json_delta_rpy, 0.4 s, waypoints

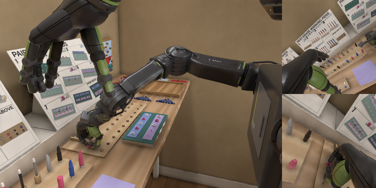R 590 25 13, 0 0 -100, 98 -21 0, 2, tips 17 34 106, 18 58 108, 7 44 69, -10 41 61, -21 40 55. L 423 286 327, 0 0 -100, -100 0 0, 96, tips 15 12 123, 21 -106 124, 4 -106 125, -13 -107 122, -28 -104 102. Base. Camera 214 566 435, 31 -89 -34, -94 -33 0

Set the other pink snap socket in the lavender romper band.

{"right": {"position": {"x": 0.5, "y": -0.5, "z": 8.9}, "grip": 0.00, "thumb": {"thumb_x": 0.0, "thumb_y": 1.6, "thumb_z": -0.8}, "index": {"index_x": 0.2, "index_y": -3.2, "index_z": -1.5}, "middle": {"middle_x": -0.1, "middle_y": 0.0, "middle_z": 0.1}, "ring": {"ring_x": -0.1, "ring_y": 0.0, "ring_z": -0.1}, "little": {"little_x": 0.2, "little_y": 0.1, "little_z": -0.2}}, "left": {"position": {"x": 0.2, "y": 0.0, "z": -0.1}}, "base": {"forward": 0.0, "left": -0.1, "turn_left": 0.0}}
